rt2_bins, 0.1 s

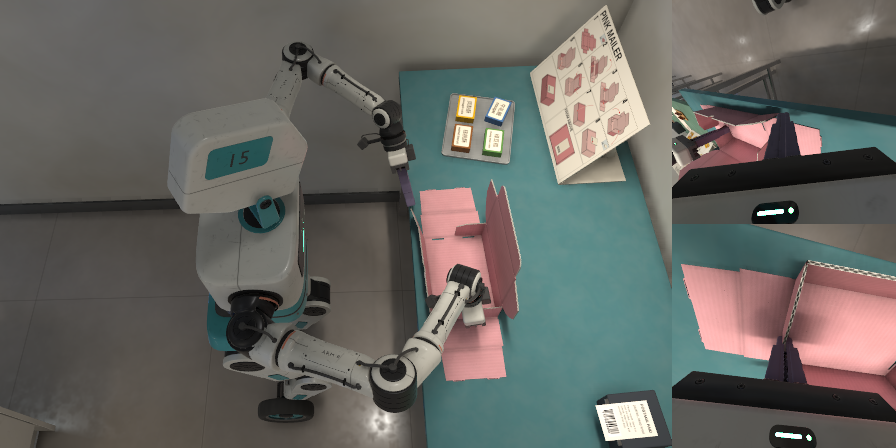R 563 -124 897, 25 1 -97, -5 100 0, 3. L 419 212 917, 24 -55 -80, 4 83 -56, 0. Base. Camera 275 -613 2329, -4 47 -88, 100 -1 -5

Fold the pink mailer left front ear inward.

0 128 128 128 128 128 128 246 126 114 127 130 128 128 254 128 128 128
